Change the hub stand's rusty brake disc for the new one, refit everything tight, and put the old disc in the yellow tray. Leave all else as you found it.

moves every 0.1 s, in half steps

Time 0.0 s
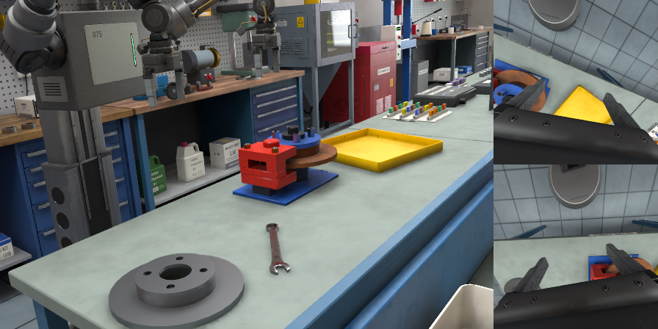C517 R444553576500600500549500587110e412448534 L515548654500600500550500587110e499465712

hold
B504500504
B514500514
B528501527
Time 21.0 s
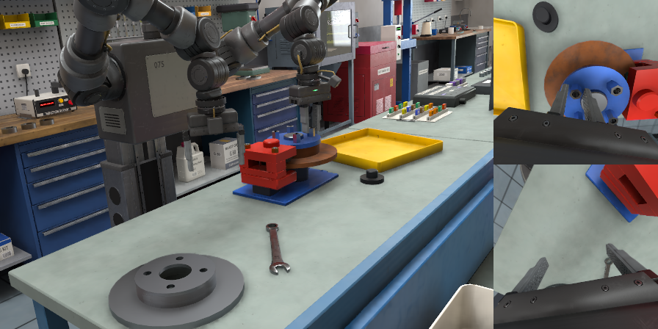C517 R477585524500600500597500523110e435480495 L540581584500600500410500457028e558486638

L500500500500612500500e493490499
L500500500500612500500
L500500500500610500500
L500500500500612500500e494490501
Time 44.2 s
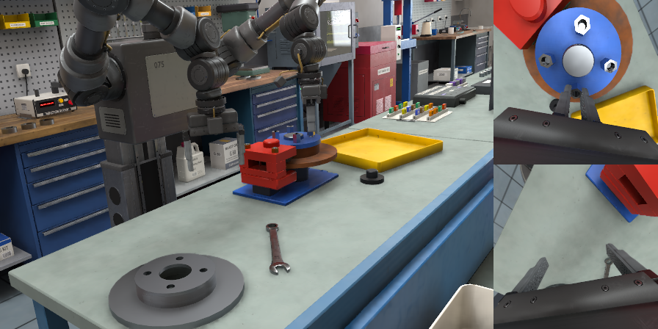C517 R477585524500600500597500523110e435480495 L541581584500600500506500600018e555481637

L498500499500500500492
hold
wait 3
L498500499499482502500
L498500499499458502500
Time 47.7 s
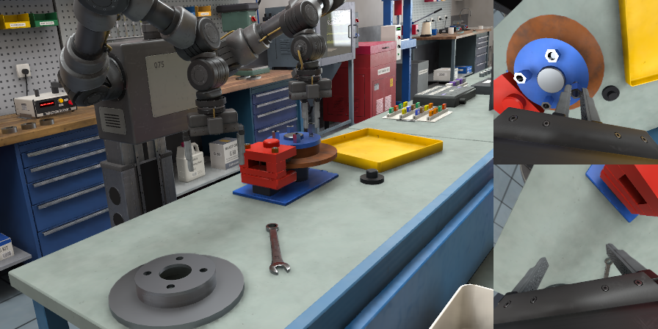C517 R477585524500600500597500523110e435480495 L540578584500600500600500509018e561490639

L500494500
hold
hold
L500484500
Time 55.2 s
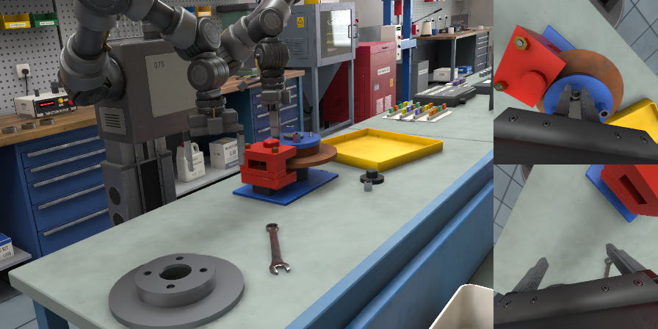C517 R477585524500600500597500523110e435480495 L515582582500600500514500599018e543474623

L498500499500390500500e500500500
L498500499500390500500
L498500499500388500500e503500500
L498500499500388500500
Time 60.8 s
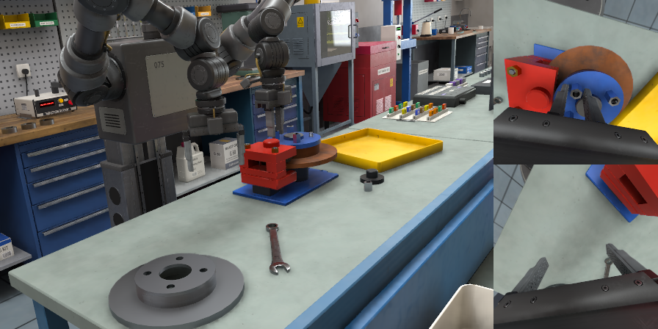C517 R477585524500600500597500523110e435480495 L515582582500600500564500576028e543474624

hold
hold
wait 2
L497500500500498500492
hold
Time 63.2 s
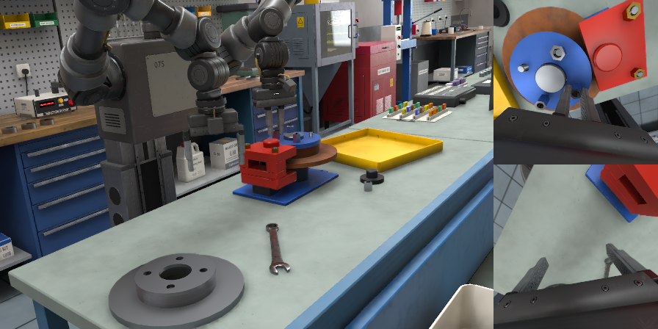C517 R477585524500600500597500523110e435480495 L515582582500600500407500464018e544474624

L500498497500390500500e499500502
L500498497500390500500
L501498498500388500500e500500500
L501498498500388500500
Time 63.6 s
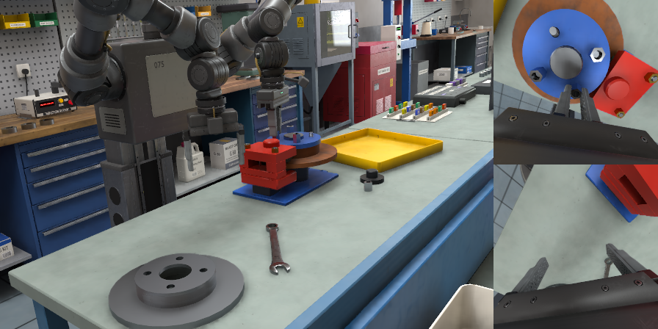C517 R477585524500600500597500523110e435480495 L515581582500600500464500407018e544475624

L501498498500388500500e500500500
L501498498500390500500
L500498500500390500500e500500500
L500498500502388501500
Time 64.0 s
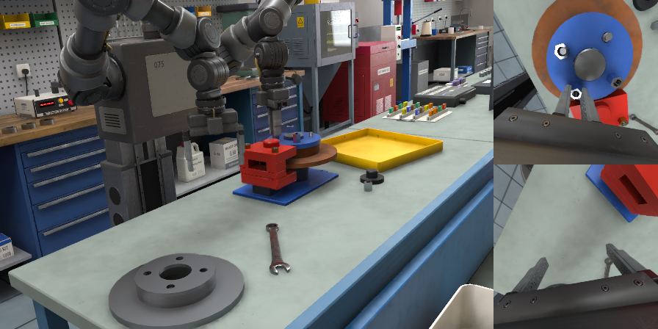C517 R477585524500600500597500523110e435480495 L515581582500600500545500411018e544475624

L500498500502388501500e500500503
L500498500500390500500
L500498500500398500500
L500498500500416500510e500500500
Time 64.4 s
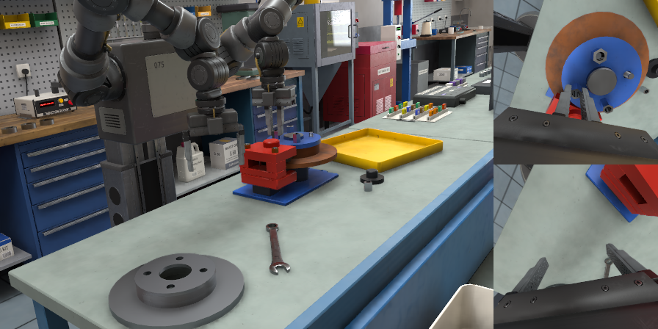C517 R477585524500600500597500523110e435480495 L515581582500600500595500468018e545476624

L500498500500448500500
L500500500500482500500
hold
L500500500500506500500
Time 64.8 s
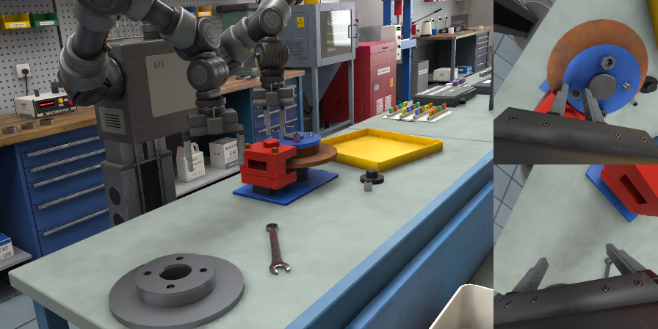C517 R477585524500600500597500523110e435480495 L515581582500600500598500482028e545476624

L499500502500536500500
L499500502500570500500e497496500
L500500500500594500500
L500498500500606500500
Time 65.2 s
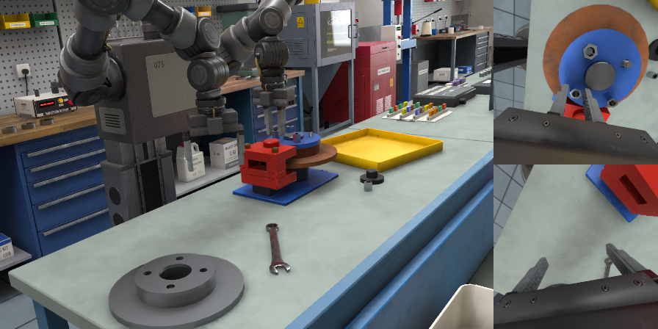C517 R477585524500600500597500523110e435480495 L515581582500600500575500433028e545475624

L500500500500610500500e497496500
L500500500500612500500
L500500500500612500500
L500500500500610500500e497496500
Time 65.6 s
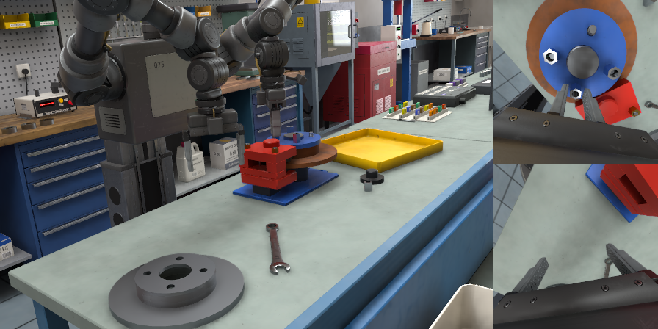C517 R477585524500600500597500523110e435480495 L515581582500600500501500400028e544475624

L500500500500610500500
L500498500498612499500
L500498500500612500500e499496502
L499500502500612500500
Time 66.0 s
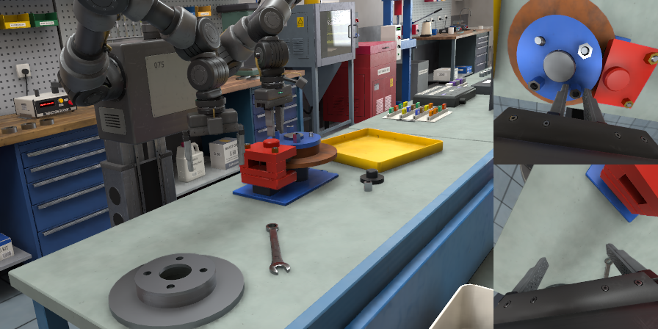C517 R477585524500600500597500523110e435480495 L515581582500600500426500432028e544475624

L500500500500610500500e497496500
L500500500500612500500
L500500500500612500500e499496502
L500500500499610502500
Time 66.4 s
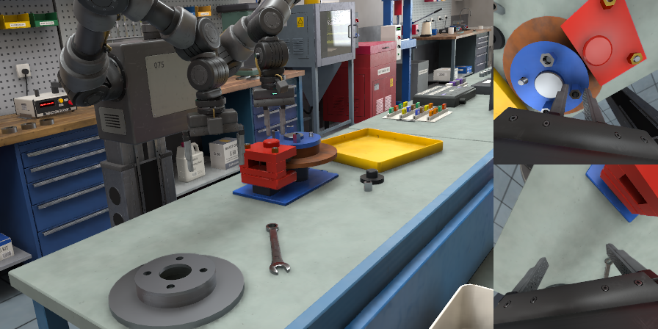C517 R477585524500600500597500523110e435480495 L515581582500600500400500509028e543474624

L500500500499612502500e499496502
L500500500500610500500
L499500502500612500500
L499500502500610500500e499498502
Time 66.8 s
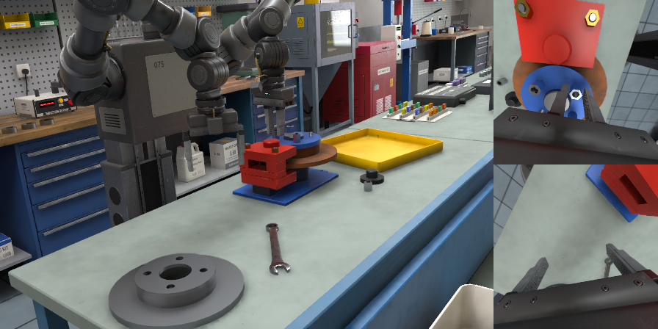C517 R477585524500600500597500523110e435480495 L515581582500600500440500580028e543474624

L500500500500610500500
L500500500500612500500
L500500500499612502500e499496502
L500500500499608502500
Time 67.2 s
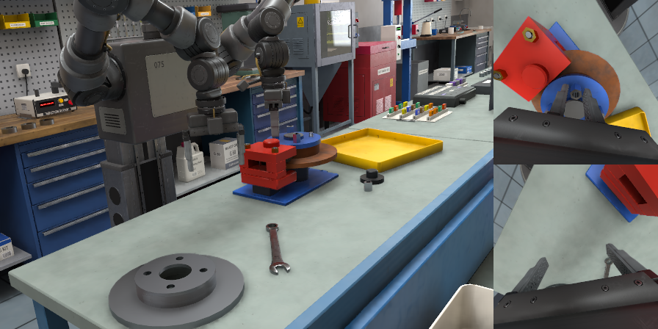C517 R477585524500600500597500523110e435480495 L515581582499600500519500598028e543473624

L500498500500600500500
L500500500500586500500
L500500500500552500500
hold
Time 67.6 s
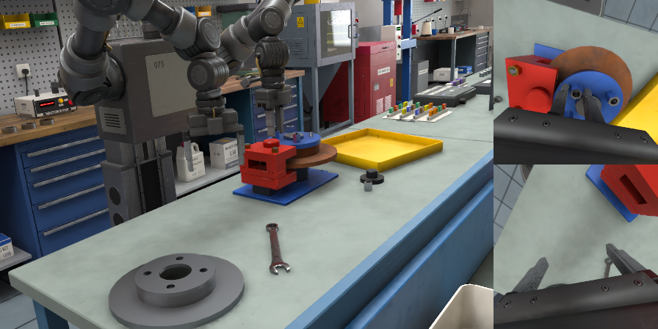C517 R477585524500600500597500523110e435480495 L515581582499600500564500577028e543474624

hold
L500500500498500499482
hold
L500500500500500500500
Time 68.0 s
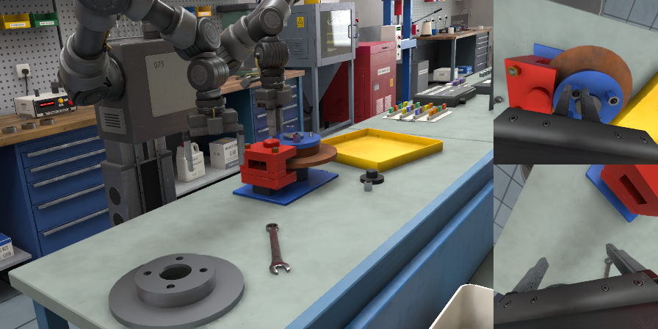C517 R477585524500600500597500523110e435480495 L515581582500600500564500576019e543474624

hold
hold
L500500500500500500492
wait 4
L498498499500464500500e496496499
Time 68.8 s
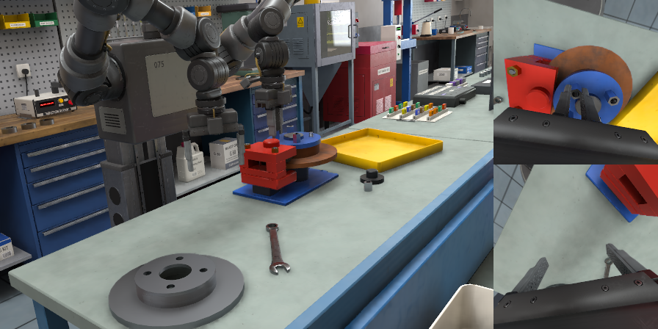C517 R477585524500600500597500523110e435480495 L515581582500600500562500578018e543474624

L498498499500426500500
L498498499500402500500e499498502
L498498499500394500500
L498498499500390500500e502500501
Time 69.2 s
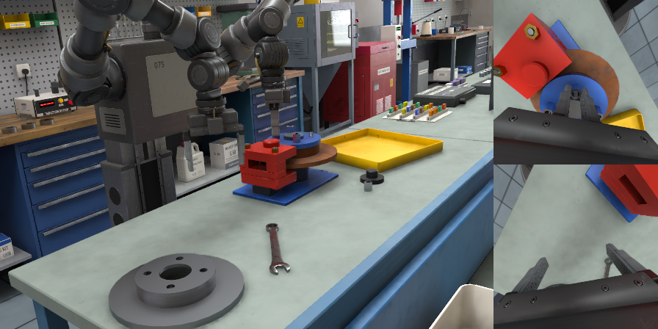C517 R477585524500600500597500523110e435480495 L515581582500600500494500600018e543474624

L498498499500388500500
L498498499500390500500e500500500
L498498499499388502500
L498498499500386500500e502500501
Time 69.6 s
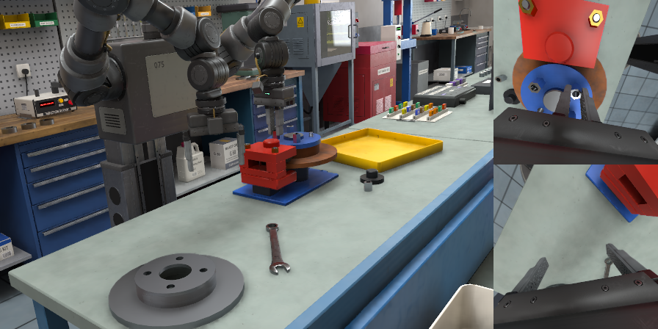C517 R477585524500600500597500523110e435480495 L515581582500600500422500562018e543474624

L498498499500388500500
L498498499499388502500e500498503
L498498499499390502500
L498498499500388500500
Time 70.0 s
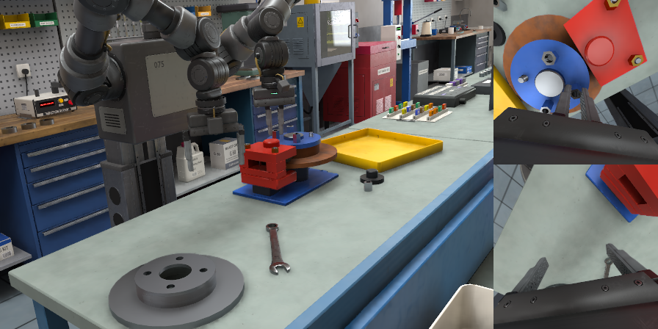C517 R477585524500600500597500523110e435480495 L515581582500600500401500484018e543474624

L498498499500388500500e502502501
L498498499500388500500
L498498499500388500500e502500501
L500498500500388500500
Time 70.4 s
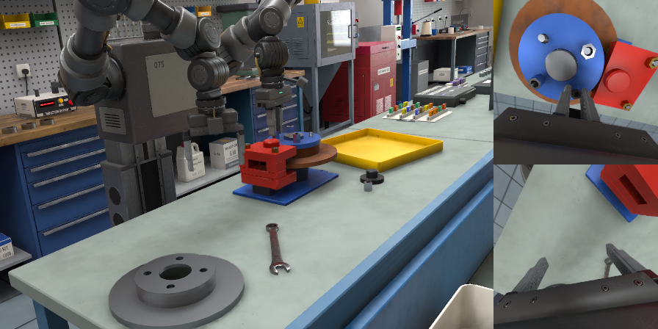C517 R477585524500600500597500523110e435480495 L515581582500600500446500416018e544475624

L500498500500390500500e499498502
L500498500500390500500
L500498500500390500500e500500500
L500498500500388500500
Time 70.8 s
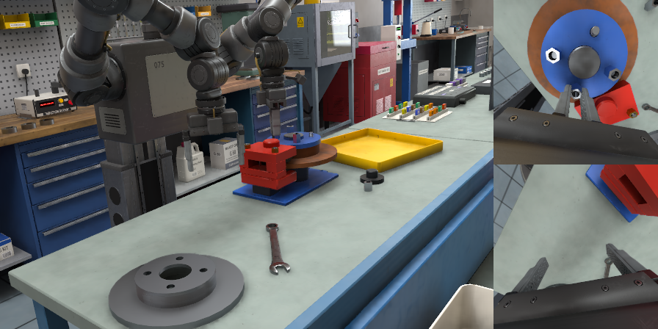C517 R477585524500600500597500523110e435480495 L515581582500600500525500403018e544475624

L500498500500388500500e500500500
L500498500500388500500
L500498500500390500500e500500500
L500498500500398500500
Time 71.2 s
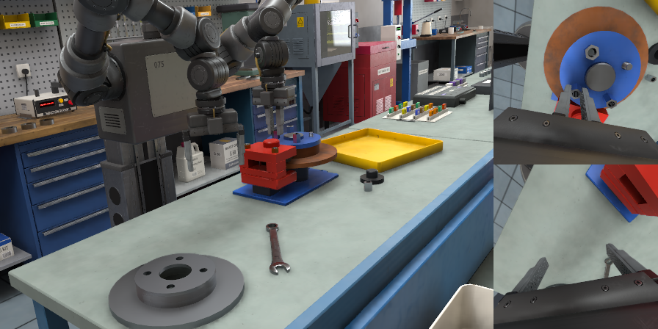C517 R477585524500600500597500523110e435480495 L515581582500600500588500453018e545475624

L500498500500414500510
L500498500500448500500
hold
hold
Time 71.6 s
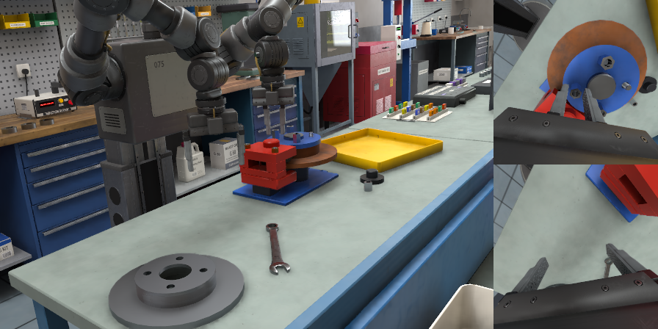C517 R477585524500600500597500523110e435480495 L515581582500600500599500483028e545476624

L500500500500506500500e496496502
L500502500500536500500e497496500
L499500502500570500500
L499500502500594500500e497498500
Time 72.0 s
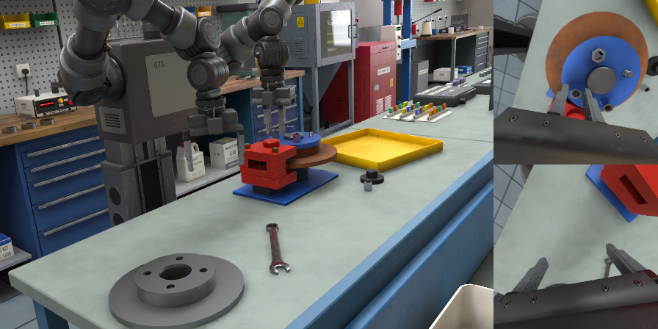C517 R477585524500600500597500523110e435480495 L515581582500600500586500450028e545475624

L500500500500606500500
L500500500500612500500e497496500
L500500500500612500500
L500500500500610500500
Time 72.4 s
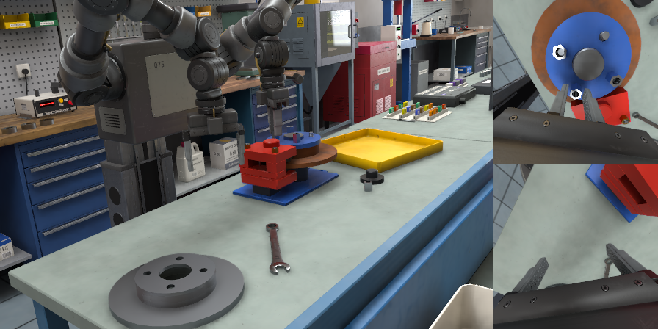C517 R477585524500600500597500523110e435480495 L515581582500600500521500402028e544475624

L500500500500610500500e497496500
L500498500500612500500
L500498500500612500500
L500500500500610500500e500498500
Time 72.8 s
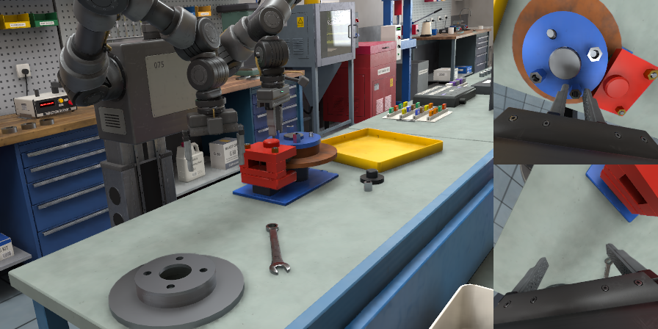C517 R477585524500600500597500523110e435480495 L515581582500600500442500419028e544475624

L500500500499610502500
L500500500499612502500e497496500
L499500502500612500500
L499500502498610499500
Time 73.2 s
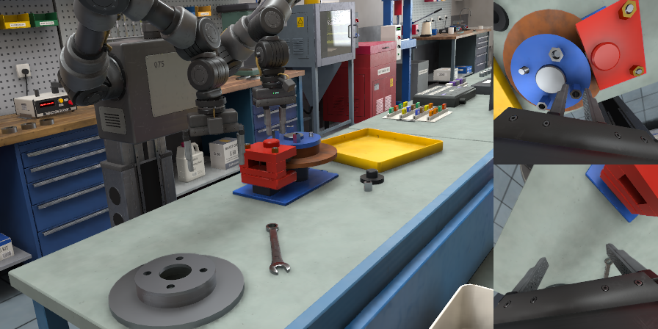C517 R477585524500600500597500523110e435480495 L515581582500600500401500489028e543474624

L498500499498612499500e497498500
L500500500500610500500
L500500500500612500500e497496500
L500500500500612500500
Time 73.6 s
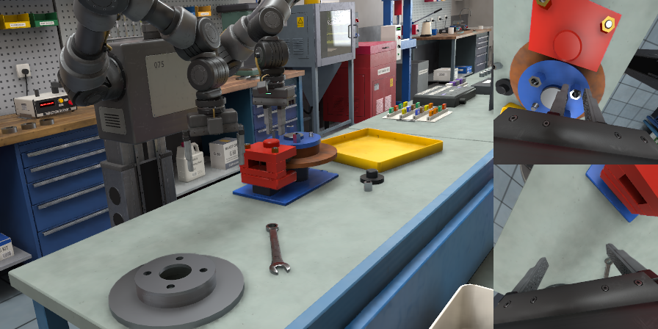C517 R477585524500600500597500523110e435480495 L515581582500600500424500565028e543474624

L500500500500612500500
L500500500500612500500e499498502
L500498500500612500500
L500498500500612500500e496496502
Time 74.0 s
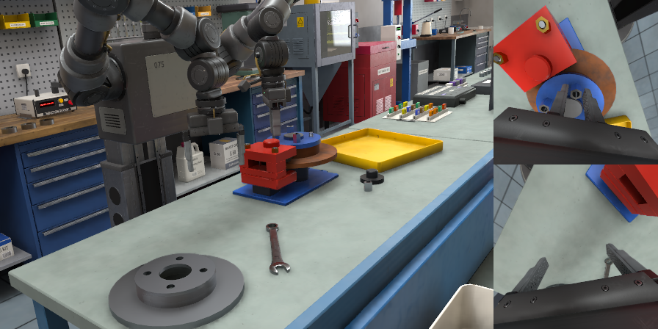C517 R477585524500600500597500523110e435480495 L515581582500600500498500600028e543473624

L500500500500608500500
L500500500500602500500e498496499
L500500500500586500500
L500500500500552500500
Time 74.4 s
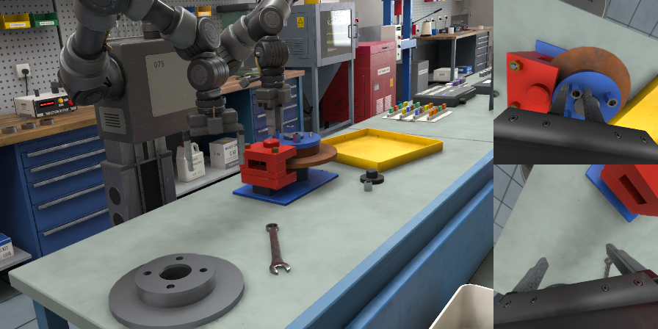C517 R477585524500600500597500523110e435480495 L515581582500600500562500579028e542473624

hold
hold
L499500502500500500482
hold
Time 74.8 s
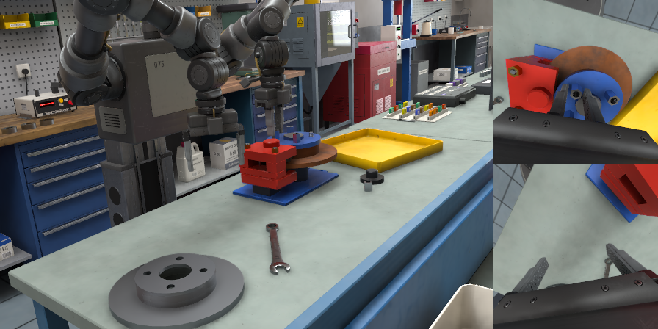C517 R477585524500600500597500523110e435480495 L515581582500600500565500576028e543473624

L500500500
hold
hold
hold
L500500500500500500492
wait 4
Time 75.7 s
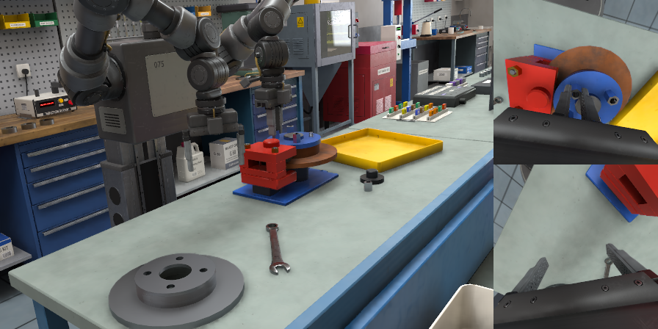C517 R477585524500600500597500523110e435480495 L515581582500600500565500576018e543473624

L500500500500464500500
L500500500500426500500e497498500
L500500500500404500500
L500500500500394500500
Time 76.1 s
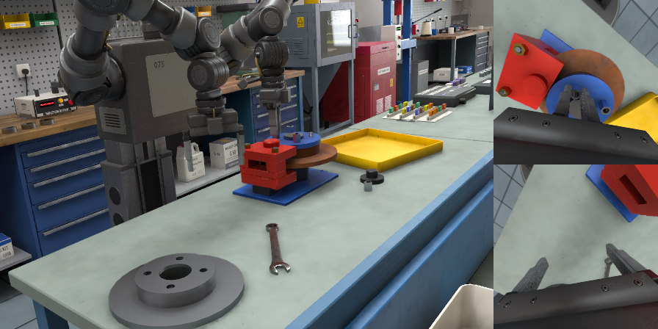C517 R477585524500600500597500523110e435480495 L515581582500600500524500597018e542473624

L500500500500390500500e502500501
L500500500500390500500
L500500500500388500500
L500500500500388500500e502500501
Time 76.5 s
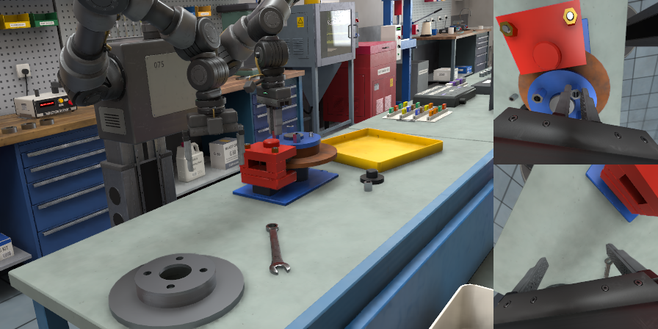C517 R477585524500600500597500523110e435480495 L515581582500600500444500583018e543474624

L500500500500390500500
L500500500500388500500e500500500
L500500500500390500500
L500500500500388500500e500500500
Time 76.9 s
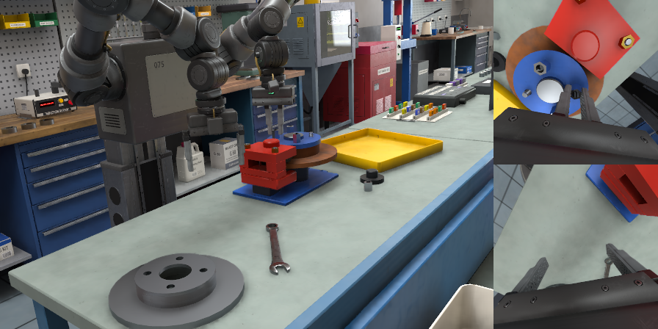C517 R477585524500600500597500523110e435480495 L515581582500600500401500516018e543474624

L500500500500388500500
L500500500500388500500
L500500500500386500500e502500501
L500500500500388500500
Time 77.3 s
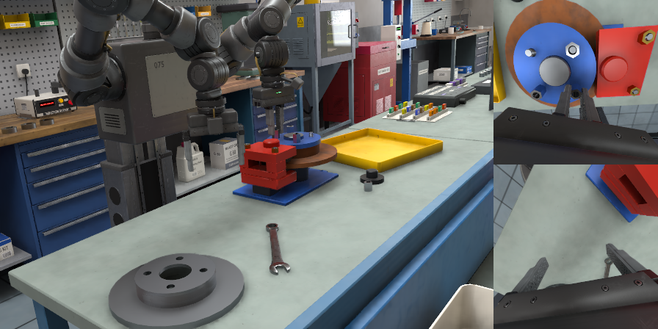C517 R477585524500600500597500523110e435480495 L515581582500600500422500437018e544474624

L500500500500388500500e502500501
L498500499500388500500
L498500499500390500500e503500500
L498500499499390502500
